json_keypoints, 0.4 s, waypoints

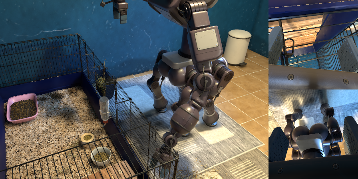R 540 -96 882, 0 0 -100, 0 -100 0, 94. L 621 568 279, 53 27 -81, 0 95 32, 94. Camera 1097 1265 1316, -37 -76 -54, -90 43 1
{"right": {"points": [540.1, -95.8, 1001.9, 539.7, -38.7, 881.9, 539.8, -152.7, 881.8]}, "left": {"points": [558.1, 535.3, 375.5, 621.4, 622.1, 297.3, 621.0, 514.2, 260.4]}}

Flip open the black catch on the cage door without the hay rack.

{"right": {"points": [539.4, -96.0, 1001.7, 539.3, -38.9, 881.7, 539.4, -152.9, 881.7]}, "left": {"points": [558.2, 537.0, 375.5, 622.4, 622.6, 296.7, 620.9, 514.5, 260.5]}}
